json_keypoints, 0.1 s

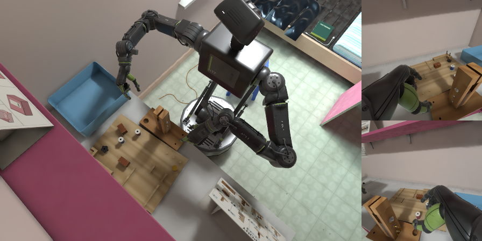R 425 -296 257, 12 69 -71, 99 0 17, 32, tips 15 14 124, 15 79 125, 6 43 74, -10 41 66, -21 39 60. L 420 35 233, 9 -51 -86, -100 -2 -9, 42, tips 15 -7 124, 15 -86 125, 6 -43 74, -10 -40 66, -22 -39 60. Base. Camera 697 215 1261, -29 -22 -93, -63 78 1
{"right": {"points": [410.6, -379.3, 341.9, 399.0, -296.1, 252.3, 450.4, -295.9, 261.0], "thumb": [15.0, 14.1, 124.4], "index": [15.2, 79.1, 125.4], "middle": [6.4, 43.4, 74.2], "ring": [-9.9, 40.5, 65.8], "little": [-21.0, 38.7, 59.7]}, "left": {"points": [409.5, 96.0, 335.6, 388.7, 34.6, 229.9, 451.0, 35.6, 235.5], "thumb": [15.1, -7.3, 124.1], "index": [14.8, -86.4, 125.0], "middle": [6.5, -43.3, 74.5], "ring": [-9.6, -40.4, 65.6], "little": [-21.6, -39.1, 59.6]}, "base": [0.0, 0.0, 0.000]}

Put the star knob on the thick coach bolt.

{"right": {"points": [410.9, -377.6, 342.2, 399.1, -294.6, 252.6, 450.7, -294.3, 261.3], "thumb": [14.8, 14.0, 124.4], "index": [15.3, 79.3, 125.5], "middle": [6.4, 43.6, 73.8], "ring": [-10.0, 40.1, 66.1], "little": [-20.7, 38.6, 59.7]}, "left": {"points": [409.7, 97.6, 335.4, 389.0, 36.0, 229.9, 451.0, 37.1, 235.5], "thumb": [14.6, -7.0, 124.7], "index": [14.9, -85.7, 125.0], "middle": [6.5, -43.3, 73.8], "ring": [-9.6, -40.4, 65.7], "little": [-21.4, -39.1, 59.7]}, "base": [-0.9, 0.8, 0.084]}
